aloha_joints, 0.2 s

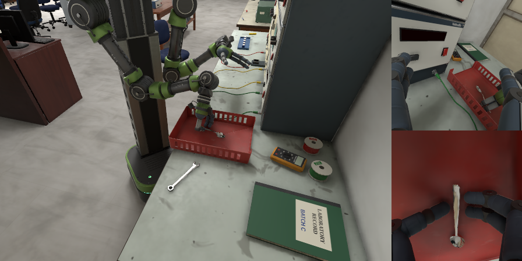R joints -45 24 87 -40 -112 -85, 495 108 4, 7 11 -99, -46 89 6, 19, tips 0 -18 128, 12 18 131, -12 18 131. L joints 68 -20 143 102 -103 54, 385 348 243, 98 -3 -18, 2 -96 28, 126, tips 0 75 145, 12 -74 147, -12 -74 147. Torso joints 579. Camera 1170 -328 664, -67 38 -64, 49 87 0
[1.181, -0.340, 2.499, 1.779, -1.795, 0.950, 1.00, 0.000, 0.075, 0.145, 0.012, -0.074, 0.147, -0.012, -0.074, 0.147, -0.788, 0.415, 1.522, -0.695, -1.962, -1.479, 0.15, 0.000, -0.018, 0.128, 0.012, 0.018, 0.131, -0.012, 0.018, 0.131, 0.579]

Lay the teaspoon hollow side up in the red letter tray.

[1.178, -0.338, 2.499, 1.777, -1.793, 0.952, 1.00, 0.000, 0.075, 0.145, 0.012, -0.074, 0.147, -0.012, -0.074, 0.147, -0.787, 0.412, 1.517, -0.690, -1.955, -1.475, 0.16, 0.000, -0.017, 0.130, 0.012, 0.015, 0.131, -0.012, 0.016, 0.131, 0.579]
